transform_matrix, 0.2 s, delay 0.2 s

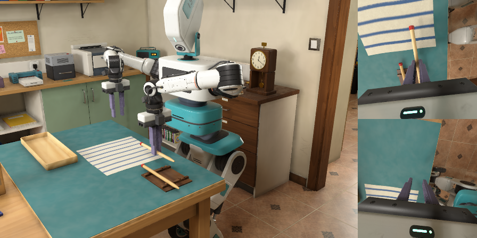R 309 -260 894, 0 0 -100, -100 6 0, 36. L 391 162 855, 0 1 -100, -100 4 0, 11. Base. Camera 1140 1180 1414, -62 -72 -32, -76 65 -1
right matrix: -0.058 -0.998 0.001 0.309 -0.998 0.058 0.000 -0.260 0.000 -0.001 -1.000 0.894; gripper: 0.036
left matrix: -0.045 -0.999 -0.001 0.391 -0.999 0.045 0.006 0.162 -0.006 0.002 -1.000 0.855; gripper: 0.011
base: 0.000 0.000 0.000

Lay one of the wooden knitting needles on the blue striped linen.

right matrix: -0.058 -0.998 0.001 0.309 -0.998 0.058 0.002 -0.259 -0.002 0.000 -1.000 0.894
left matrix: -0.054 -0.999 0.002 0.378 -0.999 0.054 -0.001 0.064 0.001 -0.002 -1.000 0.852; gripper: 0.008
base: 0.000 0.000 -0.001
